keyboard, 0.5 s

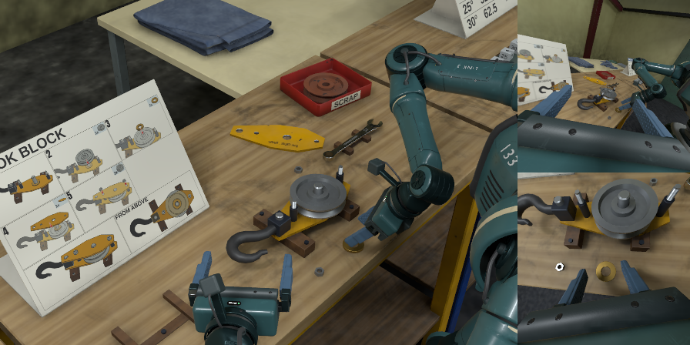R 200 945 982, -52 80 29, 47 -1 88, 60. L -19 735 693, 13 7 99, 99 -7 -12, 110. Base. Camera 996, 0 63 78, 100 0 0

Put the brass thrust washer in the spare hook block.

R> d1 f3 s1
